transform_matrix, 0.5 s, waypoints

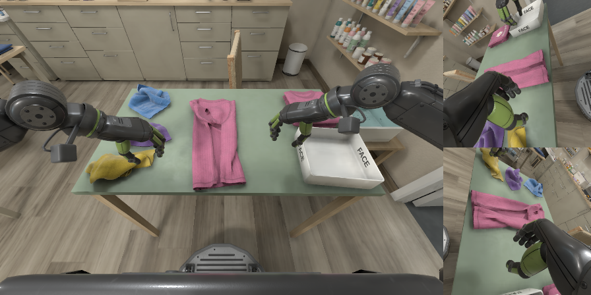R 409 -185 153, 0 0 -100, 51 86 0, 42, tips 15 19 124, 21 75 125, 4 76 126, -13 76 122, -28 78 109. L 350 197 153, 0 0 -100, -48 87 0, 41, tips 14 -19 125, 21 -75 126, 4 -75 126, -13 -75 122, -28 -77 109. Base. Head 0 52. Camera 87 0 521, 62 0 -78, 0 -100 0
right matrix: -0.860 0.510 0.002 0.409 0.510 0.860 -0.001 -0.185 -0.002 0.000 -1.000 0.153; gripper: 0.042; thumb: 0.015 0.019 0.124; index: 0.021 0.075 0.125; middle: 0.004 0.076 0.126; ring: -0.013 0.076 0.122; little: -0.028 0.078 0.109
left matrix: -0.875 -0.484 -0.001 0.350 -0.484 0.875 -0.004 0.197 0.003 -0.003 -1.000 0.153; gripper: 0.041; thumb: 0.014 -0.019 0.125; index: 0.021 -0.075 0.126; middle: 0.004 -0.075 0.126; ring: -0.013 -0.075 0.122; little: -0.028 -0.077 0.109
base: 0.000 0.000 0.000
head: -0.001 0.906

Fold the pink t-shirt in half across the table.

right matrix: -0.860 0.510 -0.006 0.417 0.510 0.860 -0.001 -0.185 0.005 -0.004 -1.000 0.149; middle: 0.004 0.075 0.126; little: -0.028 0.077 0.109
left matrix: -0.875 -0.484 -0.009 0.358 -0.484 0.875 -0.004 0.197 0.010 0.001 -1.000 0.150; gripper: 0.042; thumb: 0.015 -0.019 0.125; middle: 0.004 -0.074 0.125
base: -0.004 0.000 0.000
